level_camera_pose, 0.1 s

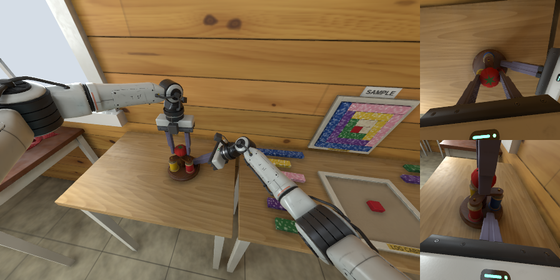R -65 508 452, -75 61 26, 33 -1 95, 0. L -124 427 439, -1 100 0, 100 1 -9, 56. Base. Camera 548, 0 64 77, 100 0 0
R484627363425561526533499595000 L469607360499600500600501491056 B500500500

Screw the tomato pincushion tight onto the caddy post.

R484628363426562526533500595000 L469607360500600500584500446053
